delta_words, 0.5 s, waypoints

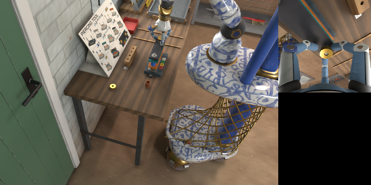R 168 853 1154, -1 100 -1, -7 1 100, 38, tips 0 -27 132, 25 14 131, -21 14 131. Base. Camera 1745, 4 75 66, 100 -5 0

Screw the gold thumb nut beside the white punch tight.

R up 1 away 1 tipaway 1 ccw 63 close 2t500501500i498499500m503500498 B500500500
